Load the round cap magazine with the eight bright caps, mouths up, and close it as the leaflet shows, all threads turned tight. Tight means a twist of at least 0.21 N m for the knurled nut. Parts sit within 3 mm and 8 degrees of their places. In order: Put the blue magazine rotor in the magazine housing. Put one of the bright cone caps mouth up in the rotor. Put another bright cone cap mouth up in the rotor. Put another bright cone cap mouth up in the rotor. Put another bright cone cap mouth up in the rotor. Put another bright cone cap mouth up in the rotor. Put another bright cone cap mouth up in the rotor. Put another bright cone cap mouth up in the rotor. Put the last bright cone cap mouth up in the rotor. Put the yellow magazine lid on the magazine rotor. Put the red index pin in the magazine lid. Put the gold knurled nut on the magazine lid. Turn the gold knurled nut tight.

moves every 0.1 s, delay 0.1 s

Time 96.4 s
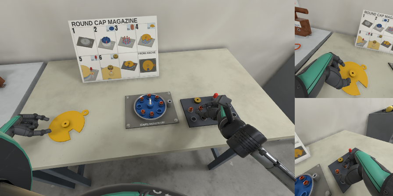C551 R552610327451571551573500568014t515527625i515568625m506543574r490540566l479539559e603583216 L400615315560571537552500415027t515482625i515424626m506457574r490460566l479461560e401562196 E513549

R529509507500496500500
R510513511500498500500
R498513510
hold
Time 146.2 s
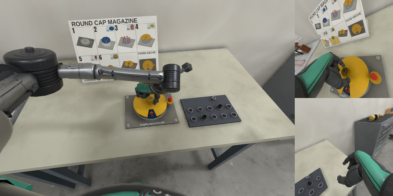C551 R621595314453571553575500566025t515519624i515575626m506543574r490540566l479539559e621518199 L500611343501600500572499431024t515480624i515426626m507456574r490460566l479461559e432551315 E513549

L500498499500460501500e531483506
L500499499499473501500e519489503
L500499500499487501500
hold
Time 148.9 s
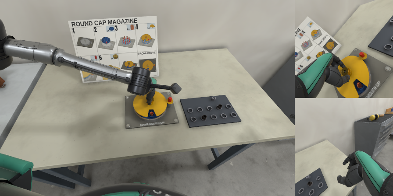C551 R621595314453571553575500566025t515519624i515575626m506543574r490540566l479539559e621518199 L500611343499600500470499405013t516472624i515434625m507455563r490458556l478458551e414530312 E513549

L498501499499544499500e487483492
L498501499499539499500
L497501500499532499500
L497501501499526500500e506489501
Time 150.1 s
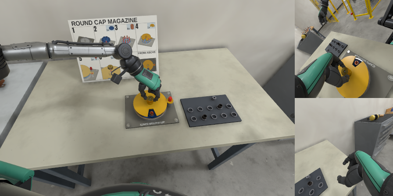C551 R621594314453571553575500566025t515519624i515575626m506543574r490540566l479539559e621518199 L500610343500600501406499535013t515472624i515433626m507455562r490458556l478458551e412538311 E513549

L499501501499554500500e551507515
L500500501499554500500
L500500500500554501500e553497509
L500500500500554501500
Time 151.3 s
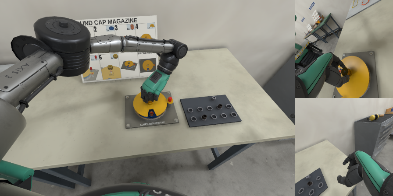C551 R621594314453571553575500566025t515519624i515575626m506543574r490540566l479539559e621518199 L500611343501600500574500567013t515472624i515434626m507455562r490458556l478458551e455537318 E513549

hold
L500500500500499500500t500488497i503514496r500499500
L500500500500497500500t500497499i501504499r500499500
L500500500500489500500t500501500i500499500r500501500
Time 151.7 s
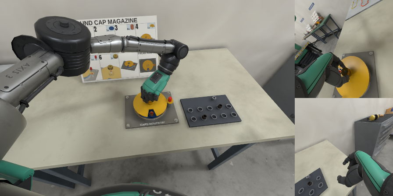C551 R621594314453571553575500566025t515519624i515575626m506543574r490540566l479539559e621518199 L501611343500600500575500567013t515472624i515434626m507455562r490458556l478458551e455537318 E513549

L500500501500479500500t500501500i499499500r500501500
L500500501500464500500t500502500i499498500e489505500
L500500500501452500500t501502500i500498500
L499500500501446500500t500506500i500495499m500501502r500500502l500501501
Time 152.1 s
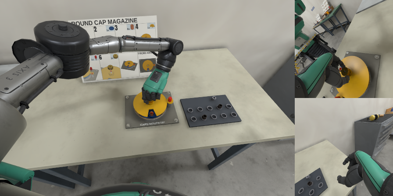C551 R621595314453571553575500566025t515519624i515575626m506543574r490540566l479539559e621518199 L501611343500600500550500586017t514474624i514431626m507455562r490458556l478458551e453539318 E513549

L499500500500444499500t500505500m500501507r500500504l501503503e458503500
L499500500500444499500i500497500m499501508r500501503l501502505
L499500499500444499500m499501507r500501506
L500500499500444499500m500500505l500500502e445497489
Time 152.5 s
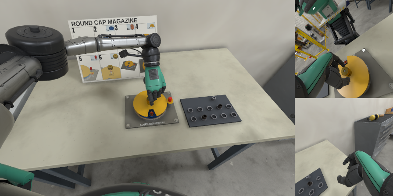C551 R621594314453571553575500566025t515519624i515575626m506543574r490540566l479539559e621518199 L501611343499600500473500596024t514480624i514426625m507456569r490459560l479461554e437541318 E513549

L500499500501444499500m500500502r500500504l500499503
L499499499501444500500m500500502r500500502
L499500499501446499500r500500502l500500502e458486483
L500500499501453499500l500500501e470479487
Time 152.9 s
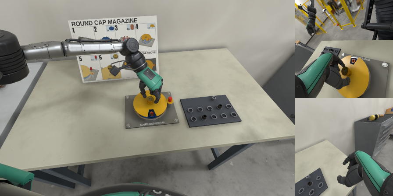C551 R621595314453571553575500566025t515519624i515575626m506543574r490540566l479539559e621518199 L500611344498600500411499545024t514480624i515426626m506457573r490460565l478460558e416539312 E513549

L500499499501461499500l500500501
L500500499501465499500l501500501e490477495
L500498500501468499500
L500499499500471500500e502476500
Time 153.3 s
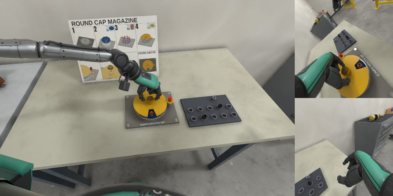C551 R621594314453571553575500566025t515519624i515575626m506543574r490540566l479539559e621518199 L500611344499600500401499485024t514480624i515426626m506457574r490460566l478460559e407530309 E513549

L500499498500472500500
L500499499500472500500
L500500500500467500500
L500500501501459500500e503515503
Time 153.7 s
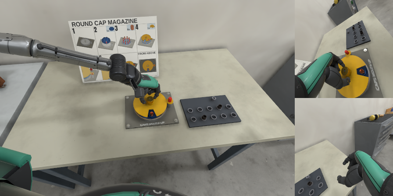C551 R621595314453571553575500566025t515519624i515575626m506543574r490540566l479539559e621519199 L500611343500600499416499446024t515480624i515426626m506457574r490460566l479460559e407526308 E513549

L501499501501453500500
L501498501501448500500
L501499500501445501500e536513517
L501500500501444501500
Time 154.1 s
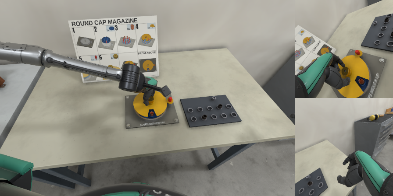C551 R621594314453571553575500566025t515519624i515575626m506543574r490540566l479539559e622518199 L500611343501600499467499406024t515480624i515426626m506457574r490460566l479460559e412532311 E513549

L501500500501444501500e548514515
L500500500500444501500
L500499499500444502500e545517507
L500500498499444502500e544515504
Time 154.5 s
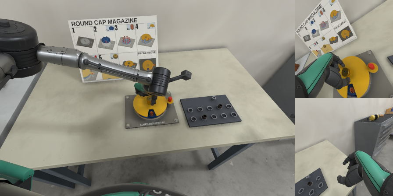C551 R621594314453571553575500566025t515519624i515575626m506543574r490540566l479539559e621518199 L500611344502600500546500411024t515480624i515426626m506457574r490460566l479460559e429538317 E513549

L501500499499449501500e538505502
L501500499499459501500e531493502
L500499500500472501500e520491501
L499499499500486501500
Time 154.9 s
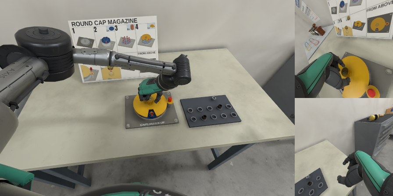C551 R621595314453571553575500566025t515519624i515575626m506543574r490540566l479539559e621518199 L500611343501600500594499465024t515480624i515426626m506457574r490460566l479460559e445540318 E513549

hold
hold
L500500500
Lt500496500i500505500
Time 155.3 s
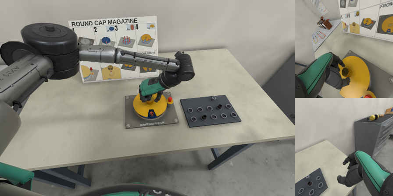C551 R621595314453571553575500566025t515519624i515575626m506543574r490540566l479539559e622518199 L500611343500600500597500477024t515480624i515426626m506457574r490460566l479460559e447540318 E513549

Lt500491500i500511500
Lt501498500i501503499
L500500500t501492499i501508498m500499499r500500499l500500499
Lt501486497i502513496m500500497r500500497l500500497
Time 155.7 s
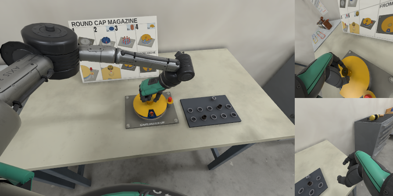C551 R621595314453571553575500566025t515519624i515575626m506543574r490540566l479539559e621518199 L500611343500600500597500476016t515476624i515432625m506457574r490460566l479460559e447540318 E513549

Lt501481495i502517495
L500500500500502500500t502483495m500500497r500500497l501500498
L500500500500507500500t502482495i502516495m500500497r500500497l501499498
L500500500500515500500t502483495m500500497l501499498
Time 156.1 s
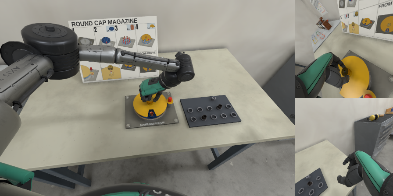C551 R621595314453571553575500566025t515519624i515575626m506543574r490540566l479539559e621518199 L500611343500600500597500474012t515473624i515434625m506457570r490460563l479460556e447540318 E513549

L500500500500524500500i503517495m500500497r500500497l500500498e490488502
L500500500499533499500m500500497l500500498
L499500500499544499500m500500497r500499497l500500498
L499500500500551500500e468481498
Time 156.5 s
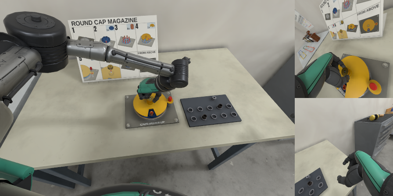C551 R621594314453571553575500566025t515519624i515575626m506543574r490540566l479539559e621518199 L501611343500600499578499438012t515473624i516434625m507457566r490460559l479460553e443535319 E513549

L499500500500553500500m500499498r500499498l500499498
L499501500499553500500
L499501500499553499500m500499498r500499498e456487488
L499501499499553499500
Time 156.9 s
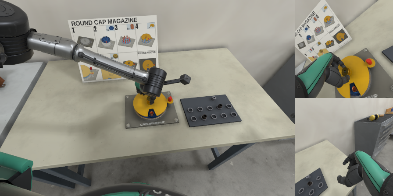C551 R621594314453571553575500566025t515519624i515575626m506543574r490540566l479539559e621518199 L500611343500600500511500401013t516473624i516434625m507456564r490459557l478459551e427529317 E513549

L499501499499554499500e461487484
L498501499499552499500
L498501499499549499500e483483490
L498502499499545499500t500485496r499499500
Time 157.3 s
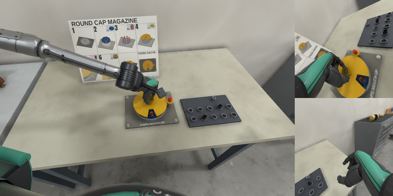C551 R621595314453571553575500566025t515519624i515575626m506543574r490540566l479539559e621518199 L500611343499600500438499421013t516472624i516433625m507455563r490458556l478459551e412523311 E513549

L498501500499534499500
L498501500499523499500e516477502
L498501501499518500500e513486502
L498501501499517501500
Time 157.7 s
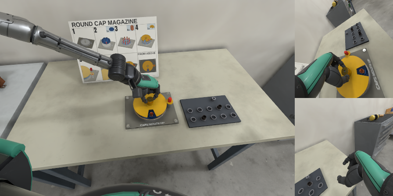C551 R621595314453571553575500566025t515519624i515575626m506543574r490540566l479539559e621518199 L500611343500600500409501458012t516472624i516433625m507455563r490457556l478459551e414513310 E513549

L499501500499517500500
Re500500499 L499501500499518500500e481537498
L499501500499524500500e484547498
L499501500499533500500e494550500
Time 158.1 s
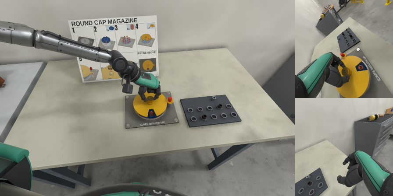C551 R621594314453571553575500566025t515519624i515575626m506543574r490540566l479539559e621518199 L501611343500600501401500484013t516472624i516433625m507455563r490457556l478459551e411520310 E513549

L499501500499540500500
L499501500498546500500
L500501500498551500500
L500501501499554500500
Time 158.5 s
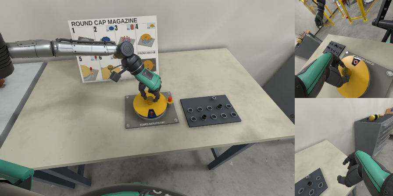C551 R621595314453571553575500566025t515519624i515575626m506543574r490540566l479539559e621518199 L500611344500600501410500544013t516472624i516433625m507455563r490457556l478459551e413536312 E513549

L500501501499554500500e550508514
L500500500499554501500
L500500500499554501500e554500508
L500500501499554501500e552495504
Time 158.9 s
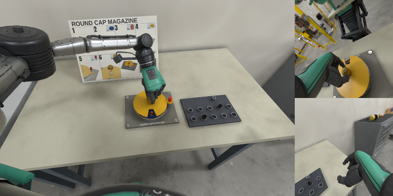C551 R621595314453571553575500566025t515519624i515575626m506543574r490540566l479539559e621518199 L501611343501600500469500595013t516472624i516434625m507455563r490457556l478459551e432540317 E513549

L500500501500554501500
L500500501500554501500e539494499
L500500501500551501500
L500500501500542502500
